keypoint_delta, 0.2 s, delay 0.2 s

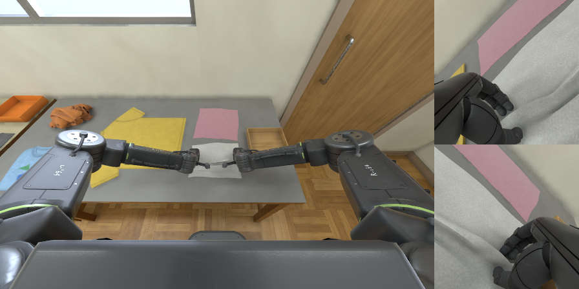R 95 655 367, 0 100 3, 0 -3 100, 19, tips 14 28 102, 18 58 104, 3 62 104, -11 60 102, -23 62 92. L -103 653 362, 0 100 3, 0 3 -100, 25, tips 13 -22 104, 17 -59 105, 4 -60 106, -11 -57 102, -24 -59 92. Base. Head 0 54. Camera 1446, 0 81 58, 100 0 0

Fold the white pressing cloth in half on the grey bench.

R500501499501500516501501490t500507498i500493499m500493499r500493500l500493500 L499503497501499526501499484t501485496i500508498m500505498r500504500l500505500 B500500500
